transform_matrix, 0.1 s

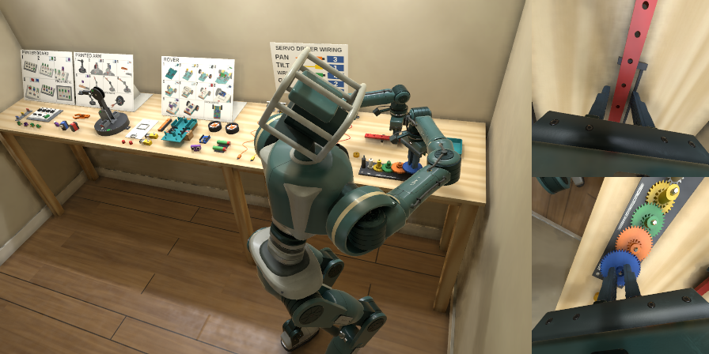R 510 82 60, -1 0 -100, 10 100 -1, 14. L 602 279 21, 0 0 -100, 75 66 0, 36. Base. Camera -378 -743 1067, 26 71 -66, 88 -45 -14
right matrix: -0.995 0.099 -0.009 0.510 0.099 0.995 -0.005 0.082 0.009 -0.006 -1.000 0.060; gripper: 0.014
left matrix: -0.660 0.752 -0.002 0.602 0.752 0.660 0.005 0.279 0.004 0.002 -1.000 0.021; gripper: 0.036
base: 0.000 0.000 0.000

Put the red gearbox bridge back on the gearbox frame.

right matrix: -0.995 0.099 -0.009 0.510 0.099 0.995 -0.005 0.082 0.008 -0.006 -1.000 0.055; gripper: 0.007
left matrix: -0.660 0.751 -0.001 0.602 0.751 0.660 0.005 0.279 0.004 0.002 -1.000 0.021
